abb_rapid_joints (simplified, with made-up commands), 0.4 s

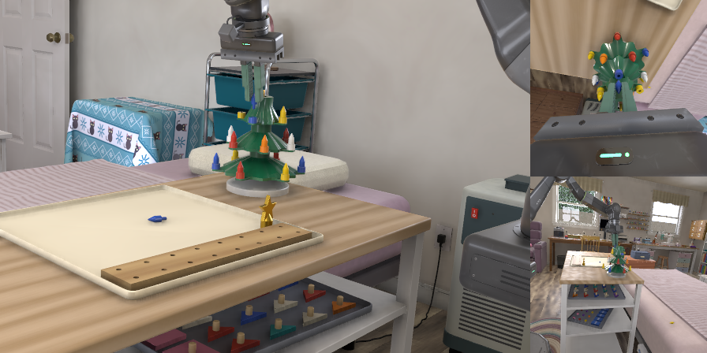R joints -23 44 66 -15 70 94, 652 128 1000, 10 -23 -97, 91 42 0, 10. Torso joints 447. Base. Camera -381 1074 1158, 70 -67 -22, -68 -73 6
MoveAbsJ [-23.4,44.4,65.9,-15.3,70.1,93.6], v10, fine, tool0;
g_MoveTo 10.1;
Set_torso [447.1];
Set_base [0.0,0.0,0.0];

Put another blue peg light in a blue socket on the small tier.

MoveAbsJ [-23.5,45.3,66.7,-15.5,68.4,94.1], v40, fine, tool0;
g_MoveTo 7.4;
Set_base [0.1,0.2,0.0];
